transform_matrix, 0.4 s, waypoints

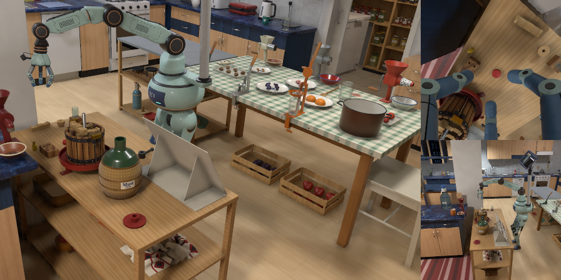R 684 -169 305, 13 7 -99, -99 -10 -13, 54, tips 0 -36 147, 30 17 147, -30 18 147. Base. Camera 1523 1741 1021, -66 -60 -44, -70 71 8
matrix: 0.106 -0.986 0.126 0.684 -0.993 -0.098 0.069 -0.169 -0.056 -0.132 -0.990 0.305; gripper: 0.054; thumb: 0.000 -0.036 0.147; index: 0.030 0.017 0.147; middle: -0.030 0.018 0.147
base: 0.000 0.000 0.000

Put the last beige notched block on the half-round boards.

matrix: 0.544 -0.831 0.112 0.676 -0.838 -0.546 0.019 -0.209 0.045 -0.104 -0.994 0.236; gripper: 0.057; thumb: 0.000 -0.036 0.146; index: 0.031 0.018 0.147; middle: -0.031 0.018 0.147
